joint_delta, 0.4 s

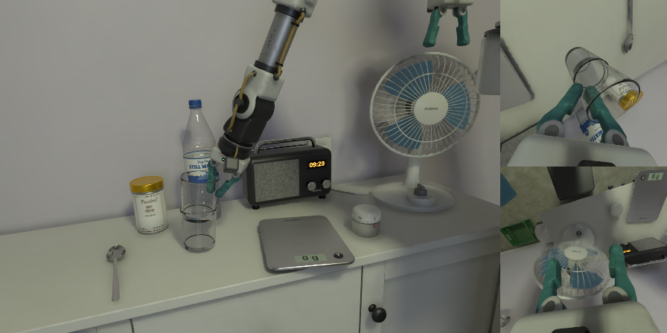R joints -29 11 11 116 -3 54 41, 337 47 415, 0 0 -100, 0 100 0, 72. L joints 34 67 -12 91 -6 -3 -60, 407 543 139, 24 40 -89, 45 76 47, 4. Torso joints 856. Camera -238 641 360, 93 -25 -26, -28 -96 -5

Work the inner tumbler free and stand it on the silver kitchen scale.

R499499500500500500501500 L606485590505448494475496
